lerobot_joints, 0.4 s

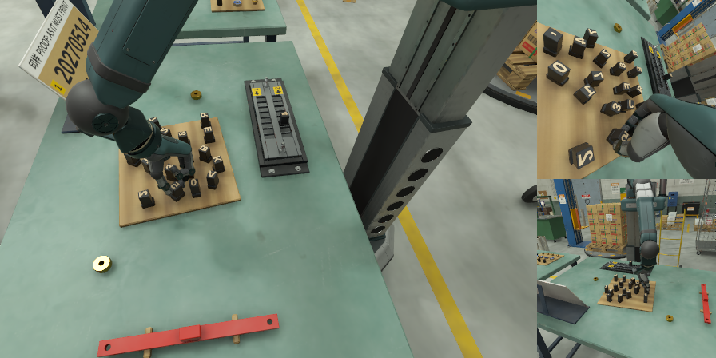R joints -17 92 45 68 156, 585 163 46, 10 29 -95, -77 -58 -26, 7, tips 15 30 124, 15 62 125, 7 43 73. Torso joints 930. Base. Camera 508 550 555, -18 -57 -80, -97 25 4
{"j1.pos": -17.2, "j2.pos": 91.7, "j3.pos": 44.7, "j4.pos": 67.5, "j5.pos": 155.6, "grip.pos": 8, "thumb_x.pos": 15.1, "thumb_y.pos": 30.4, "thumb_z.pos": 123.9, "index_x.pos": 15.3, "index_y.pos": 62.1, "index_z.pos": 125.0, "middle_x.pos": 6.5, "middle_y.pos": 43.4, "middle_z.pos": 72.7, "t1.pos": 930.2, "forward.pos": 0.0, "left.pos": 0.0, "turn_left.pos": 0.0}

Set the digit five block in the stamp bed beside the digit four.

{"j1.pos": -17.3, "j2.pos": 91.3, "j3.pos": 45.2, "j4.pos": 67.4, "j5.pos": 155.7, "grip.pos": 0, "thumb_x.pos": 16.2, "thumb_y.pos": 42.1, "thumb_z.pos": 120.0, "index_x.pos": 17.2, "index_y.pos": 50.0, "index_z.pos": 121.3, "middle_x.pos": 6.6, "middle_y.pos": 43.5, "middle_z.pos": 68.7, "t1.pos": 930.2, "forward.pos": -0.2, "left.pos": 0.0, "turn_left.pos": 0.0}
